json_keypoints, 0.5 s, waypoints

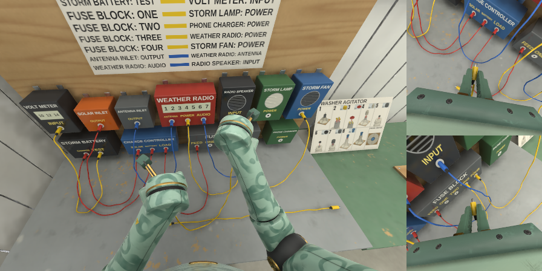R 467 -122 1044, 52 -26 -81, -45 -90 0, 11. L 343 128 1003, 50 29 -82, 49 -87 -1, 11. Base. Head 0 47. Camera 115 0 1477, 68 0 -74, 0 -100 0
{"right": {"points": [404.6, -90.8, 1141.1, 474.1, -108.1, 1043.6, 460.1, -136.3, 1043.7]}, "left": {"points": [283.0, 94.1, 1101.1, 350.7, 114.6, 1002.9, 335.4, 142.1, 1003.1]}, "base": [0.0, 0.0, 0.000], "head": [0.000, 0.826]}

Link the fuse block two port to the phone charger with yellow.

{"right": {"points": [404.2, -91.2, 1141.2, 471.2, -113.7, 1043.7, 462.3, -131.6, 1043.8]}, "left": {"points": [282.7, 93.5, 1101.3, 347.6, 119.1, 1003.1, 337.9, 136.6, 1003.3]}, "base": [45.5, -119.4, -0.068]}
